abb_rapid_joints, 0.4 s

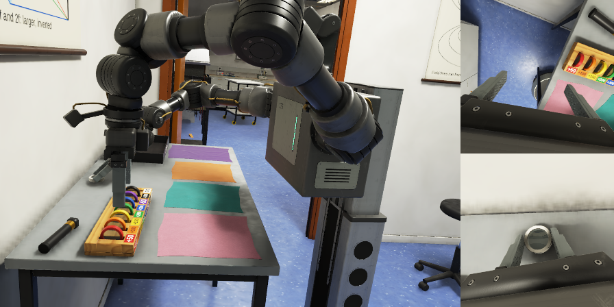R joints 91 44 -111 94 -33 -29 -57, 702 -298 27, 70 9 -71, 13 -99 0, 51. L joints 129 32 -128 90 -75 33 141, 560 326 212, 0 0 -100, 0 -100 0, 110. Torso joints 687. Base. Camera 499 1008 464, -19 -95 -25, -98 18 9
T_ROB_R: MoveAbsJ [91.2,43.7,-111.0,94.0,-33.3,-28.9,-57.1], vmax, fine, tool0;
T_ROB_R: g_MoveTo 50.7;
T_ROB_L: MoveAbsJ [129.3,31.7,-128.3,89.9,-75.1,32.7,141.2], vmax, fine, tool0;
T_ROB_L: g_MoveTo 110.0;
Set_torso [687.3];
Set_base [0.0,0.0,0.0];

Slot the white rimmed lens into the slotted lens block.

T_ROB_R: MoveAbsJ [95.5,47.2,-106.5,98.7,-40.2,-24.5,-47.7], vmax, fine, tool0;
T_ROB_R: g_MoveTo 45.9;
T_ROB_L: MoveAbsJ [129.3,31.7,-128.3,89.8,-75.1,32.7,141.2], vmax, fine, tool0;
